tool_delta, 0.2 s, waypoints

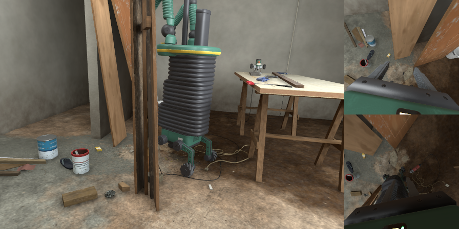R -10 -20 2476, -1 100 1, 76 0 65, 30. L -338 -91 2241, -37 88 30, 63 0 78, 80. Base. Camera 1017, 1 25 97, 100 -4 0

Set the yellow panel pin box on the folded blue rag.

R506499502500499500500 L504500505500499500500 B533506453
